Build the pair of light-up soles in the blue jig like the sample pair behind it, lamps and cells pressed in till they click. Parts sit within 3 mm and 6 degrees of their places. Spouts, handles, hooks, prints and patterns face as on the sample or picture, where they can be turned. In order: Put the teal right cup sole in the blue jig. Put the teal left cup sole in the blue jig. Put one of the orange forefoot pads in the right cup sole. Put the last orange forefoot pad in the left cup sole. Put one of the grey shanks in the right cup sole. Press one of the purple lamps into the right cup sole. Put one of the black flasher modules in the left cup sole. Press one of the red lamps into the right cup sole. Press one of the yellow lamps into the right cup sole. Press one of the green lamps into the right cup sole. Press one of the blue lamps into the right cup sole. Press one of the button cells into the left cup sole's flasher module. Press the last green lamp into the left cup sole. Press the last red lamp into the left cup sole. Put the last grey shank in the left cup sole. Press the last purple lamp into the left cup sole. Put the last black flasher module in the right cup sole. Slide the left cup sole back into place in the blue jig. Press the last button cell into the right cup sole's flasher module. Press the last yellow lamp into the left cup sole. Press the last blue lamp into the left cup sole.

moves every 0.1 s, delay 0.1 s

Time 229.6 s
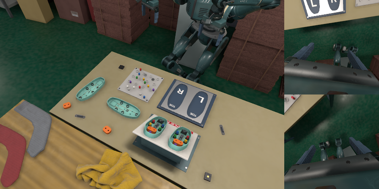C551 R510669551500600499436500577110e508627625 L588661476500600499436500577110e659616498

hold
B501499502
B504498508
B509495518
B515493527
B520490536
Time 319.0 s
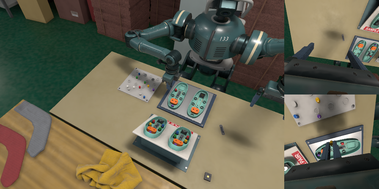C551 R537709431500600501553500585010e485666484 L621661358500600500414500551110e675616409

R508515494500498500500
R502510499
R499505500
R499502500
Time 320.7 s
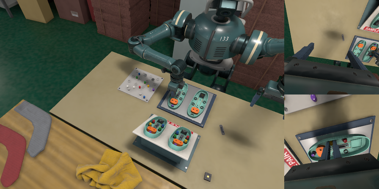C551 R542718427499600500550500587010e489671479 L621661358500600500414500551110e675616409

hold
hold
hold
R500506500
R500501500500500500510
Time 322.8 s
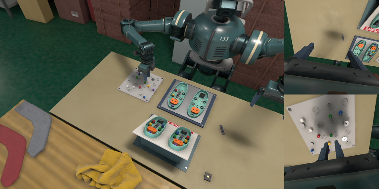C551 R502710454500600500550500587021e475668523 L621661358500600500414500551110e675616409

R498508501
R500504500
R500502500
hold
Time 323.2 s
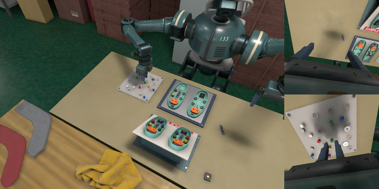C551 R500713455500600500550500587021e475669525 L621661358500600500414500551110e675616409

hold
hold
R500505500
R500511500e500500501
R500515500
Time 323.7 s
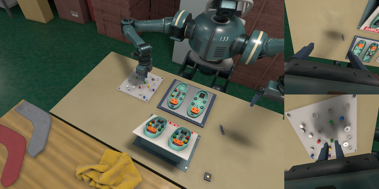C551 R500714455500600500550500587021e475669525 L621661358500600500414500551110e675616409

R500515500
R500512500
R500508500
hold
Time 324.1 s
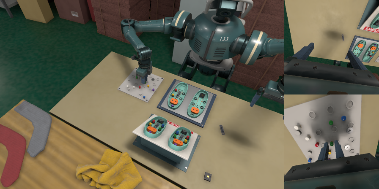C551 R500720455500600500550500587021e476670526 L621661358500600500414500551110e675616409

hold
R500500500500500500480
hold
hold
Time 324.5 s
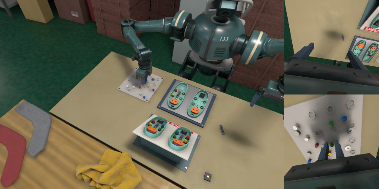C551 R500721455500600500550500587019e476670526 L621661358500600500414500551110e675616409

hold
hold
hold
R500494500
R501486499
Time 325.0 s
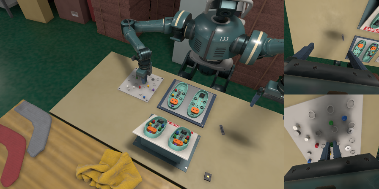C551 R500721455500600500550500587011e476670526 L621661358500600500414500551110e675616409

R507474495
R517468489
R531472480
R543482472
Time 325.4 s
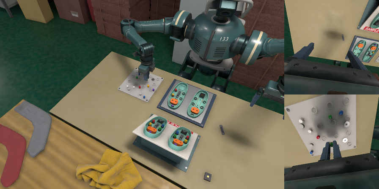C551 R505710452500600500550500587011e475668522 L621661358500600500414500551110e675616409

R550492467e508494443
R551497466e514494444
R551500467e518497444
R551501467e523499445
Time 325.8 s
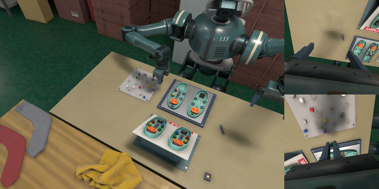C551 R525707439500600500550500587011e479665500 L621661358500600500414500551110e675616409

R551503467e527499447
R548506469e529499453
R539511475
R529515482
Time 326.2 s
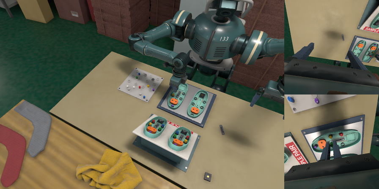C551 R546708426500600500550500587011e490665478 L621661358500600500414500551110e675616409

R516515490
R506514496
R500509499
R500505500
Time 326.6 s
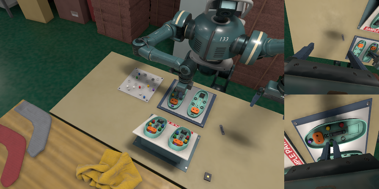C551 R551714422500600500550500587011e495667471 L621661358500600500414500551110e675616409

hold
hold
hold
R499503500
R499506500
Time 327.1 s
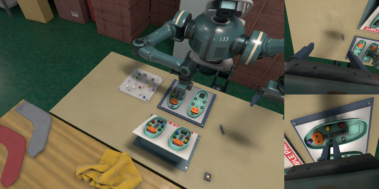C551 R552715422500600500550500587011e495668471 L621661358500600500414500551110e675616409

R500507500
R500506500
R500505500
hold
